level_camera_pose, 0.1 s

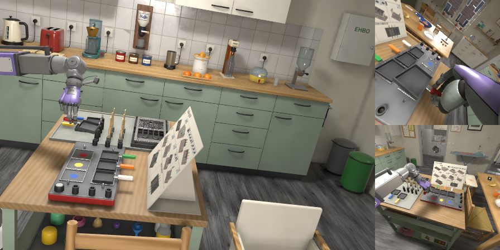R -377 555 1366, 5 100 1, 8 0 -100, 11, tips 14 37 121, 23 65 122, 5 61 122, -8 29 64, -17 30 57. Base. Camera 1580, 6 34 94, 99 -17 0
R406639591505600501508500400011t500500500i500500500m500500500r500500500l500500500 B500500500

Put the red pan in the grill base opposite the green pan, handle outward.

R404647584505600500508500400000t498521490i499495498m500483492r500500499l501500501
